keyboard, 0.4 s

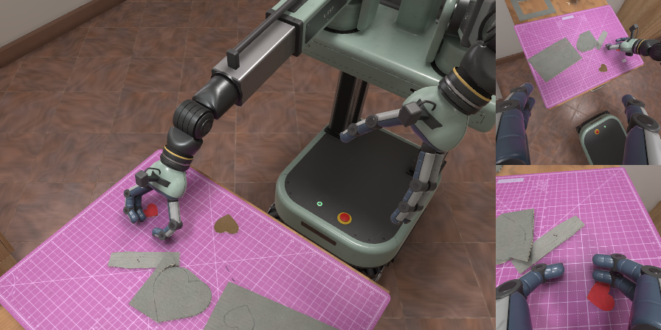R -203 764 482, -42 74 -52, -78 0 63, 36, tips 0 -27 130, 12 26 131, -12 26 130. L 187 497 410, -51 85 -11, -41 -13 90, 126, tips 0 75 145, 12 -74 147, -12 -74 147. Camera 777, 0 76 65, 100 0 0

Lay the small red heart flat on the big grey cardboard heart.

R> d6 w7
